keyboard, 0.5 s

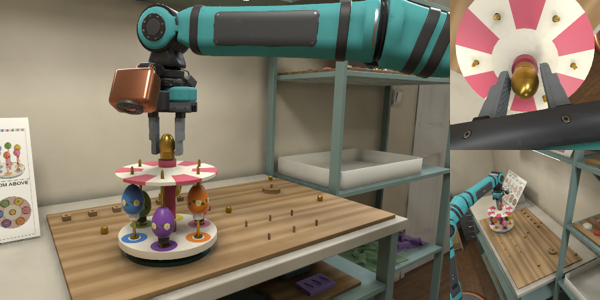R -114 101 653, 0 100 0, 98 0 -21, 39. Base. Camera 318, 0 16 99, 100 -1 0

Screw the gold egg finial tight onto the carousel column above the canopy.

> q52
